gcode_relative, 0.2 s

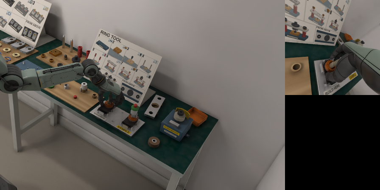R 765 -36 833, 0 0 -100, 98 -19 0, 56, tips 19 19 148, 31 93 150, 8 94 150, -13 50 76. Camera 172 -1151 1863, 46 65 -60, 87 -45 18

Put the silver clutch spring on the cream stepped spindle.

G91 G1 X0.0 Y0.0 Z0.0 A0.0 B0.0 C0.0 S55.7
M100 (ring) 0.0 -1.3 0.6
